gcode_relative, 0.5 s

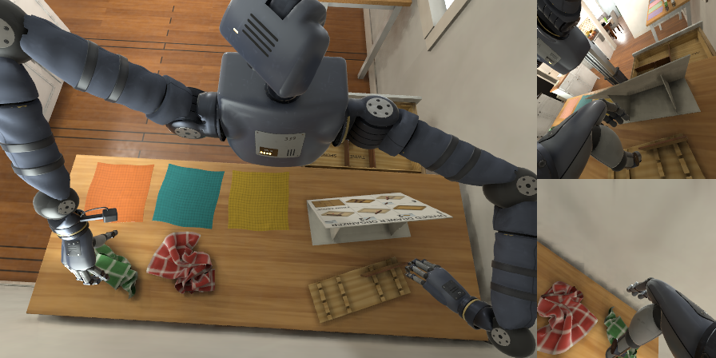R 415 -447 497, 0 0 -100, 100 0 0, 96, tips 15 -12 123, 21 106 124, 4 106 125, -13 107 122, -28 104 102. L 438 450 430, 0 0 -100, 85 53 0, 61, tips 15 -11 125, 21 -86 126, 4 -86 125, -12 -87 122, -27 -81 110. Base. Camera 402 -22 1202, -30 0 -95, -5 100 1

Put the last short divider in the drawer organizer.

T2 G91 G1 X-13.7 Y1.9 Z-82.4 A0.0 B0.0 C-11.6 S37.2
T2 M100 (thumb) 0.0 -2.3 0.2
T2 M100 (index) 0.0 9.0 0.1
T2 M100 (middle) 0.0 9.0 0.1
T2 M100 (ring) 0.0 10.0 0.1
T2 M100 (little) 0.0 3.0 0.0
